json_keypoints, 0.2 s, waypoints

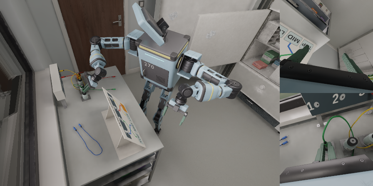R 538 -387 95, 63 -38 -68, -51 -86 0, 10. L 441 339 199, 42 -1 -91, 1 100 -1, 110. Base. Camera 1050 454 1031, -59 -36 -73, -56 83 5
{"right": {"points": [462.8, -341.9, 176.2, 546.1, -374.0, 94.6, 530.6, -400.0, 94.6]}, "left": {"points": [390.1, 340.4, 308.1, 440.9, 404.5, 198.8, 440.2, 274.5, 199.6]}, "base": [0.0, 0.0, 0.000]}

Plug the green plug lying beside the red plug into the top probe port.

{"right": {"points": [464.3, -342.6, 164.9, 543.6, -378.5, 81.7, 533.3, -395.6, 81.7]}, "left": {"points": [390.3, 340.2, 308.2, 441.1, 404.3, 198.9, 440.4, 274.3, 199.7]}}
